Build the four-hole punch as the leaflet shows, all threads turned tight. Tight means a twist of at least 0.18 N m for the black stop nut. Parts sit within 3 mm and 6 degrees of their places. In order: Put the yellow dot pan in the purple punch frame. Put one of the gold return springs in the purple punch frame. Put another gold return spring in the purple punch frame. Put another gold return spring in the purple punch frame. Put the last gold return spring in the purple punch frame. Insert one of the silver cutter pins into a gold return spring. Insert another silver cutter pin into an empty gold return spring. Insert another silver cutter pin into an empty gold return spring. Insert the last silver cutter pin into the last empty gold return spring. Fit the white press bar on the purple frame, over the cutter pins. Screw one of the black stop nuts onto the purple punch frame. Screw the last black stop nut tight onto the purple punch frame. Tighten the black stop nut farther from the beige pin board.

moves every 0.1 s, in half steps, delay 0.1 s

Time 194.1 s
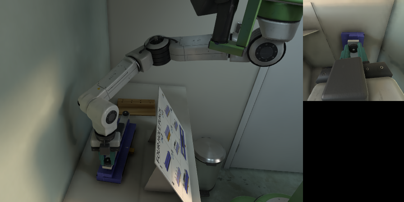C535 R468669387500600500400500497027e511583452

hold
hold
R502500501500504500510
hold
hold
hold
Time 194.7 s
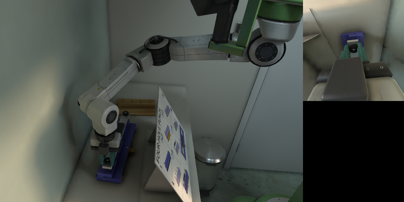C535 R468669387500600500400500506027e511583452

hold
R500498500
R501498498500500500500
hold
hold
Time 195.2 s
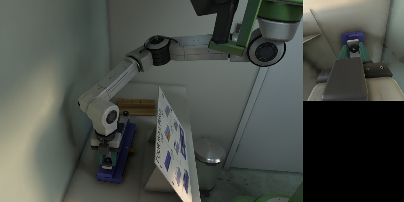C535 R469669387500600500400500507037e511583452

hold
R501468506500494500500
R504438515500484500500
R510434543500456500500
R519452567500426500524
R522464584501410498500
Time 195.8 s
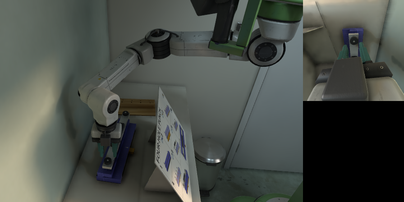C535 R470659391500600500400500491037e512577458

R523472585501406498500
R525476586500404500500
R524476588500404500500
R523478585500406500500
R522478580501412498500
